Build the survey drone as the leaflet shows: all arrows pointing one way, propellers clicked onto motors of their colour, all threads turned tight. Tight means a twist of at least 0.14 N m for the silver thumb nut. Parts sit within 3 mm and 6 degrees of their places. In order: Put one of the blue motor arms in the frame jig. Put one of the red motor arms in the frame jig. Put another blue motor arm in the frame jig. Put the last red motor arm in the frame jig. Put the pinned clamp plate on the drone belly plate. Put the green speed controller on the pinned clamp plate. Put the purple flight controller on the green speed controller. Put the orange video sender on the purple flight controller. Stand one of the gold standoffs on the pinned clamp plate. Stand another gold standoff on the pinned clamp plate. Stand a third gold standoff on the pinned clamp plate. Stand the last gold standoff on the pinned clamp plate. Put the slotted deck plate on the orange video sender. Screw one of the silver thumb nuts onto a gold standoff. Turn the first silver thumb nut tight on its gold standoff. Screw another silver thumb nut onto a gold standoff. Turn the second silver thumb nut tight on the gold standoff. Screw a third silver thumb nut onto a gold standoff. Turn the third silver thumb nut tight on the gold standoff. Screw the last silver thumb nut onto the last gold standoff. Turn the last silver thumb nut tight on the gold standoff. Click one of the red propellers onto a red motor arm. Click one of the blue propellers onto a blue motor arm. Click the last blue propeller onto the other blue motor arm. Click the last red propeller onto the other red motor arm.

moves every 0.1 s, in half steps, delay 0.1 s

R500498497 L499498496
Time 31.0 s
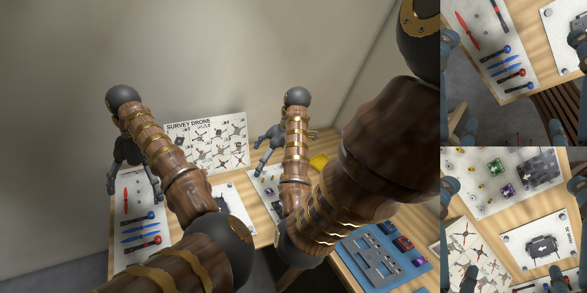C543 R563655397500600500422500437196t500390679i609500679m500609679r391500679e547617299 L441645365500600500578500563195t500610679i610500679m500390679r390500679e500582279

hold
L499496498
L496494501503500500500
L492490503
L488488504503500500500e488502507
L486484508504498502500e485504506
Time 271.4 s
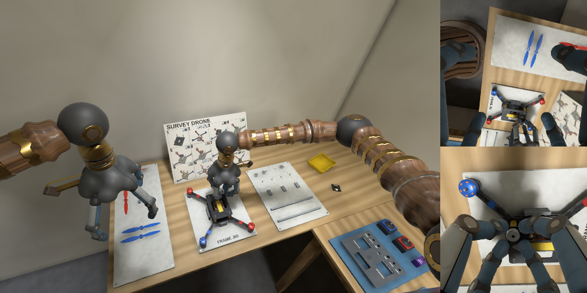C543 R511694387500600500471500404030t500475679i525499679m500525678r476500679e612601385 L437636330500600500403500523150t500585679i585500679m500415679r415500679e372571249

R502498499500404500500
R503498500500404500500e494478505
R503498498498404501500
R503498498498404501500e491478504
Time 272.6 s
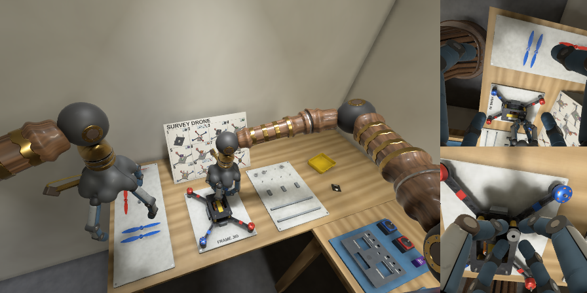C543 R511695387500600500595500469030t500475679i525499679m500525678r476500679e610591387 L437636330500600500403500523150t500585679i585500679m500415679r415500679e372571249

hold
R500498500t500505500r505500500
Rt500505500i495500500m500496500r505500500
Rt500505500i495500500m500496500r505500500
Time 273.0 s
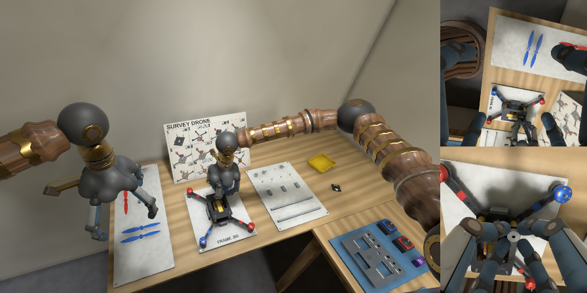C543 R510695387500600500595500469020t500481679i520500679m500521678r481500679e609591387 L437636330500600500403500523150t500585679i585500679m500415679r415500679e372571249

Rt500505500i495500500m500496501r503500500
Rt500502498i496500497m500497498r505500497
Rt500507495i488500493m500489494r512500493
Rt500513492i481500488m500482489r520500488
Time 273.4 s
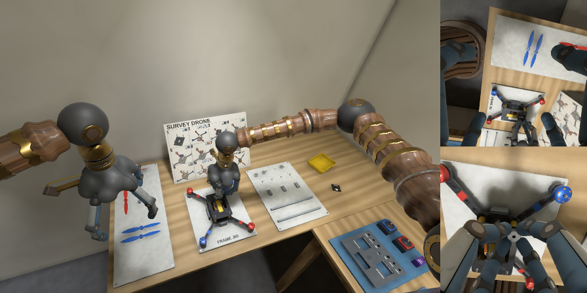C543 R510695387500600500595500469017t500482679i518500679m500519679r482500679e609591387 L437636330500600500403500523150t500585679i585500679m500415679r415500679e372571249

Rt500514491i479500487m500481488r521500487
Rt500514493
Rt500513493i480500488m500482489
R504498499500518500500
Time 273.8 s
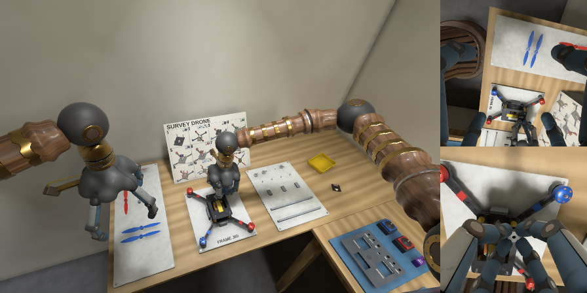C543 R510695387500600500595500469014t500484678i517500678m500518678r483500678e609591387 L437636330500600500403500523150t500585679i585500679m500415679r415500679e372571249

R504500499500556500500e502510499
R504500499500586500500
R504500499500596500500
R504500499500596500500i481503489m497483490r519497489e502524496
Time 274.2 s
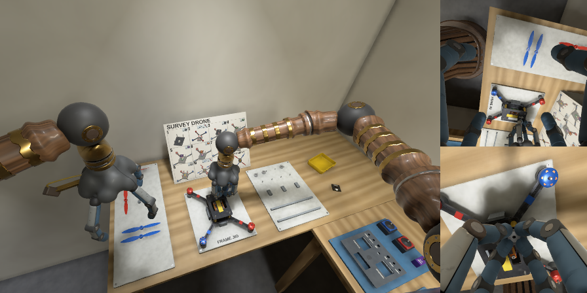C543 R510695387500600500564500423014t500484678i517498678m502517677r484502678e611595386 L437636330500600500403500523150t500585679i585500679m500415679r415500679e372571249

R503500498500594500500
R503500498500596500500e502524496
R503500498500596500500
R503500498500596500500i481504488m496483490r519496488
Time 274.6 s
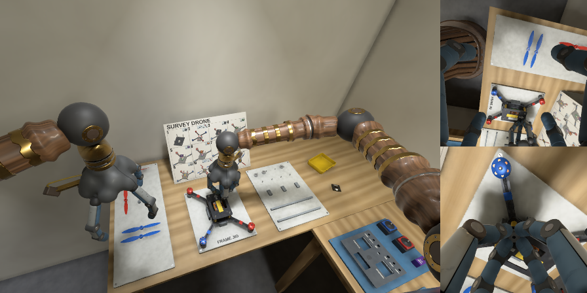C543 R511695387500600500496500400014t500484678i517499678m501517677r484501678e612600385 L437636330500600500403500523150t500585679i585500679m500415679r415500679e372571249

R502500499500596500500e501526494
R502500499500594500500
R502500499500594500500
R502500499502596499500e500530493
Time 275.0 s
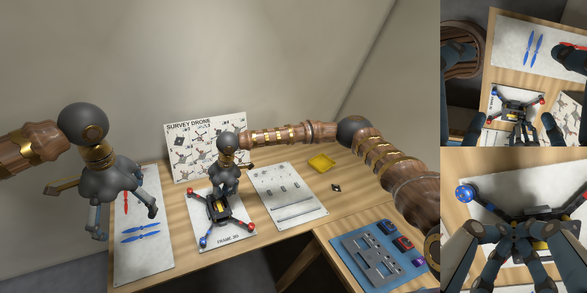C543 R511695387500600500430500429014t500484678i517500678m500517677r483500678e614606383 L437636330500600500403500523150t500585679i585500679m500415679r415500679e372571249

R502500499502596499500
R502500499500596500500e498530491
R502500499500596500500
R502500499500596500500t500513492i481504489r519496489
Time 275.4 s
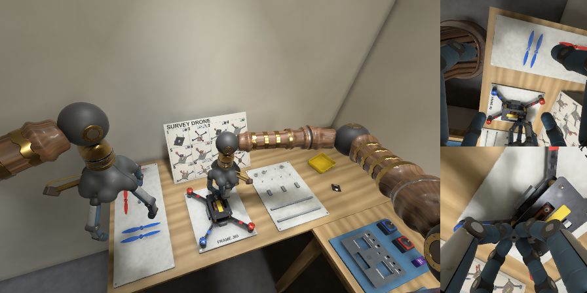C543 R511695387501600500400501495014t500484678i517500678m500517677r483500678e614613382 L437636330500600500403500523150t500585679i585500679m500415679r415500679e372571249

R502500499501596502500e499534488
R502500499501596502500
R503500500500594500500
R503500500500596500500e496538485
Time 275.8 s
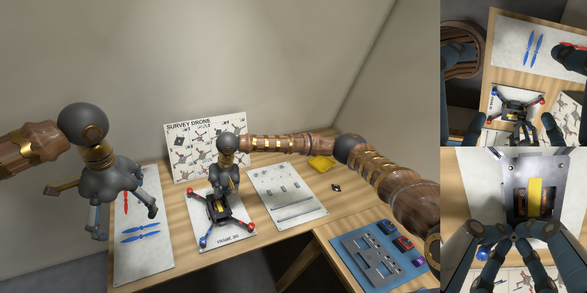C543 R511695387500600500422500563014t500484678i517500678m500517677r483500678e614621378 L437636330500600500403500523150t500585679i585500679m500415679r415500679e372571249

R502500499500598500500
R502500499500600500500e494540482
R503500500500600500500
R503500500502600499500e492542479
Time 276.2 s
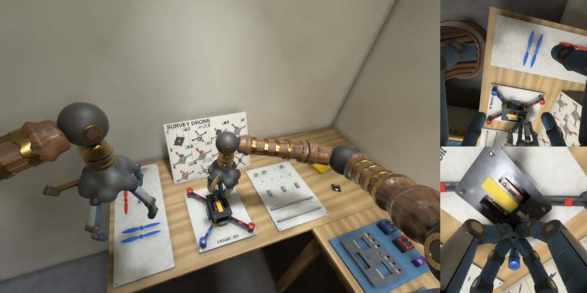C543 R510695387500600499487501599014t500484678i517501678m500517677r483499678e614630374 L437636330500600500403500523150t500585679i585500679m500415679r415500679e372571249

R503500500502600499500
R502500499503586500500i482502490m496483491e491536482
R502500499501546502500
R503500500
